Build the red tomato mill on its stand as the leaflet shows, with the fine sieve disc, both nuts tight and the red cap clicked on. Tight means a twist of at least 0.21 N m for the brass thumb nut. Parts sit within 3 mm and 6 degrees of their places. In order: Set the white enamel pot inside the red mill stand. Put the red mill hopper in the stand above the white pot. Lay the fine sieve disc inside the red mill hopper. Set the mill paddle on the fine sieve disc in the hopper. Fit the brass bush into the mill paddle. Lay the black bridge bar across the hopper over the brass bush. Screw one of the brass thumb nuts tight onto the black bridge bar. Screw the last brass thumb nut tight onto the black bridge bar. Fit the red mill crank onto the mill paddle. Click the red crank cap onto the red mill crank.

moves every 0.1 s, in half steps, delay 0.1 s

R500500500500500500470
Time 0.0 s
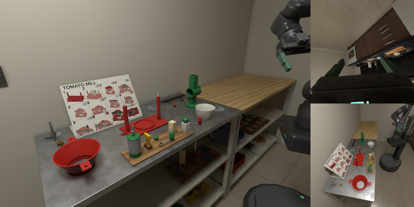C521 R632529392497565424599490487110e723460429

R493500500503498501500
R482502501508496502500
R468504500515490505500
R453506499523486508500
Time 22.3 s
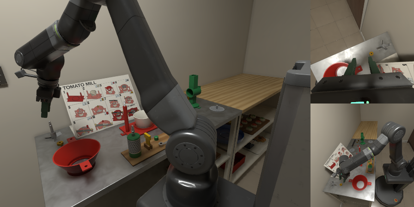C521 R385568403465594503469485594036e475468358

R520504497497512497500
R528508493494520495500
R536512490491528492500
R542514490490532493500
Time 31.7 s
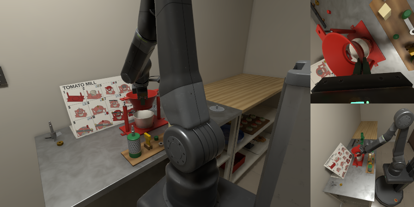C521 R482577447495589545510545411004e508459362

R501496499
hold
hold
R503494500
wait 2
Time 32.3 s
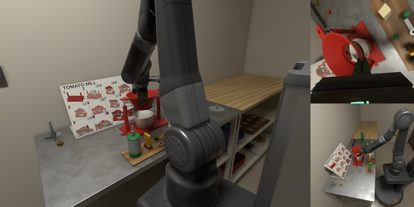C521 R482577447495589545510545411004e508459362

hold
R500498500504500501500
R499502499504502501500
R499506499
R499508499
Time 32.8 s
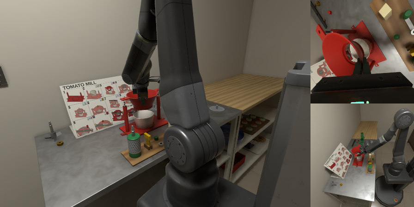C521 R482577447495589546509546412004e508459362

R500508500
R500506500
R501506499
R501506499
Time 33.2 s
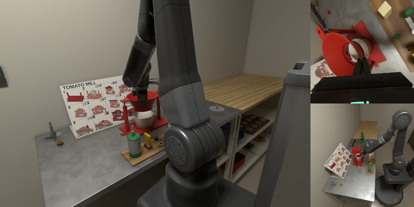C521 R481580448495589546509546412004e507459364

R501506499
R501506499
R500506500
R500506500
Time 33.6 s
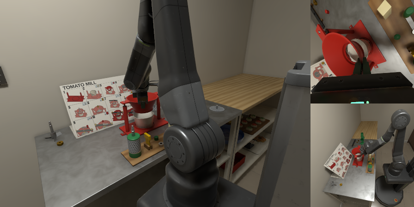C521 R482582448495589546509546412004e506460366

R501506499
R501506499
R501506499
R501506499
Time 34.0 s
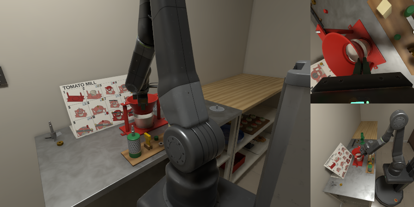C521 R482584448495588546509547412004e505461368

R501506499
R500506500
R500504500
hold
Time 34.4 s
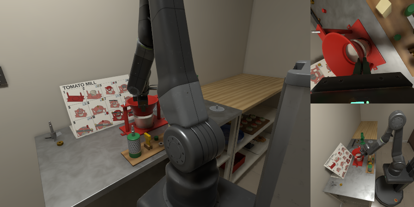C521 R481586448495588547509547412004e504461370

hold
R501498499501500501500
hold
hold
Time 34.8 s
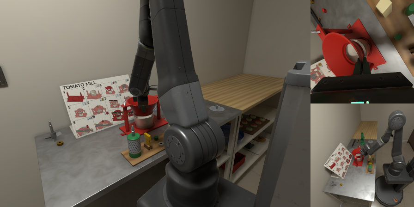C521 R482587448494588547509548412004e504461370

hold
R499498499499500499532
hold
hold
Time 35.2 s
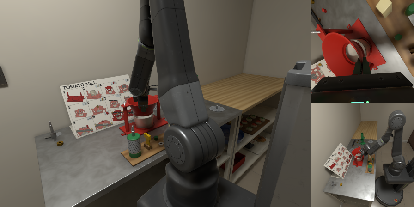C521 R482586448495588547509547412004e504461370

hold
hold
hold
hold
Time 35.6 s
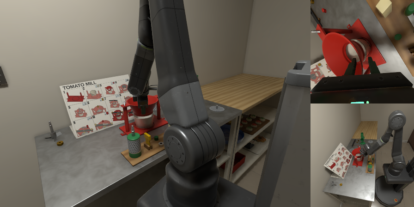C521 R481586448495588547509547412036e504461370

R503488491
R504472484
R505452477500502500500
R505440474
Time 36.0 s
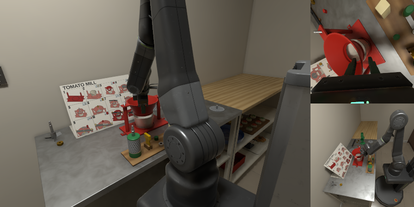C521 R482584446495588547509547412036e506460366

R518436490498496496500
R539440514497492494500
R561468535493488493500
R579502547493484490500
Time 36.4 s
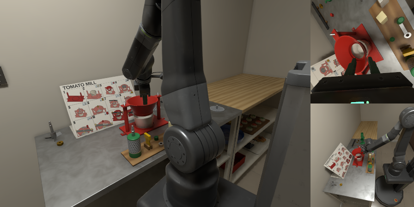C521 R486570445495589546512546412036e513457354

R587522554493480488500
R589526554493480488500
R591526552493482488500
R591526552494482486500
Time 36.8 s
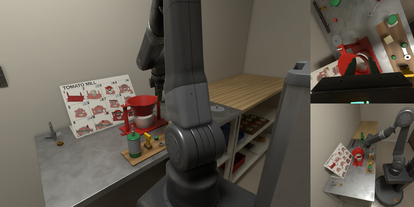C521 R504573456496592539527539412036e514458363

R591526552494480486500
R591524552494480486500
R592524554497482486500
R589524554497482486500
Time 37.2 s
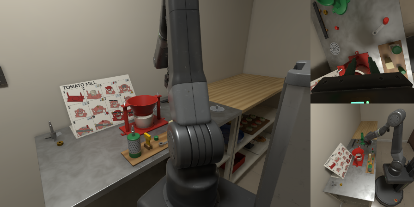C521 R524579467499594534543531416036e518462378

R589524551497480486500
R589524554498480484500
R589524554498482484500
R589524551498482484500
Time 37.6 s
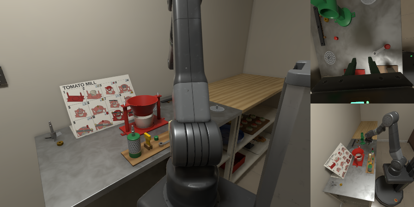C521 R544584480503595532558524423036e524469392

R589522551500482486500
R588522552500482486500
R588522552500480486500
R589522554501480487500
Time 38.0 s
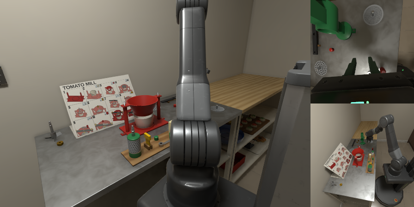C521 R564590492508595531571516431036e532478405

R589522554502482486500
R587522554502482486500
R587522554502482486500
R589522554504482484500
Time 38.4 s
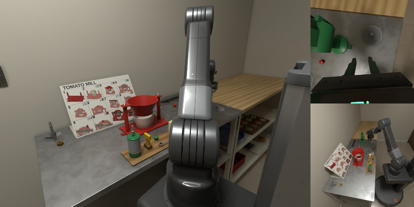C521 R584595504513594533582509443036e542489416

R584524551504482487500
R576528547505482489500
R553532534504488490500
R527532518503494494500
